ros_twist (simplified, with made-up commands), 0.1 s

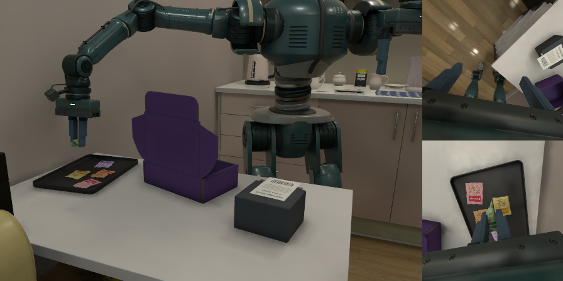R 215 -715 111, 9 -6 -99, -39 -92 2, 14. L 498 46 331, 0 0 -100, 0 -100 0, 110. Base. Camera 1220 -486 377, -96 14 -26, 14 99 1

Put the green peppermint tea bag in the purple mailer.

right_twist: {linear: {x: -0.063, y: 0.204, z: 0.069}, angular: {x: -0.04, y: -0.07, z: -0.31}}
right_gripper: {position: 0.011}
left_twist: {linear: {x: 0.000, y: 0.000, z: 0.000}, angular: {x: 0.00, y: 0.00, z: 0.00}}
left_gripper: {position: 0.110}
cmd_vel: {linear: {x: 0.000, y: 0.000}, angular: {z: 0.00}}
